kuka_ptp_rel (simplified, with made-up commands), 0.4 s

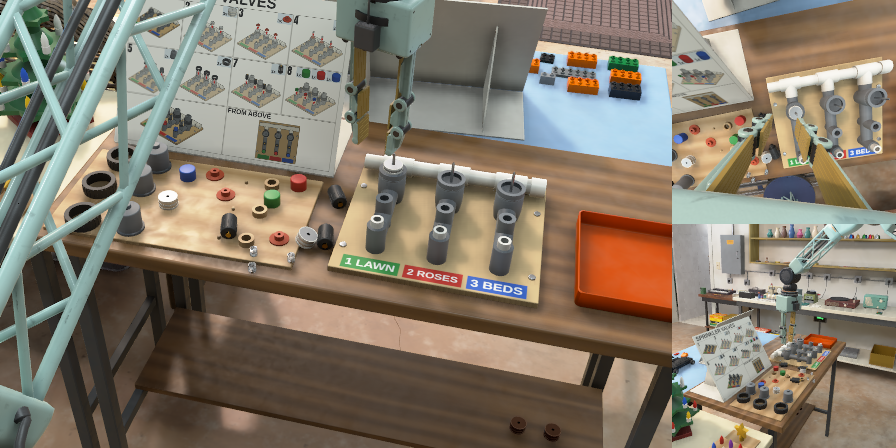R joints 33 52 81 0 47 10, 794 -505 943, 0 0 -100, -69 -73 0, 46. Torso joints 177. Base. Camera -273 -190 1662, 75 -18 -63, -21 -98 3

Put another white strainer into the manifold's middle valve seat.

PTP_REL {A1 -5.32, A2 -1.75, A3 5.72, A4 -0.19, A5 -3.74, A6 -0.89}
